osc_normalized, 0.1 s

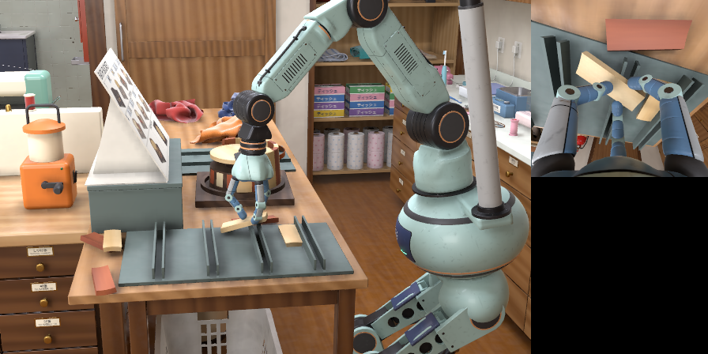R 436 193 55, 2 3 -100, -99 17 -2, 30, tips 0 -19 144, 23 9 145, -23 9 145. Base. Camera 464 1737 633, -4 -95 -30, -100 4 0

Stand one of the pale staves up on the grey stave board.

[0.000, 0.000, 0.000, 0.000, 0.000, 0.000, 0.26, 0.000, -0.027, 0.001, 0.030, 0.017, 0.004, -0.027, 0.017, 0.004, 0.000, 0.000, 0.000]
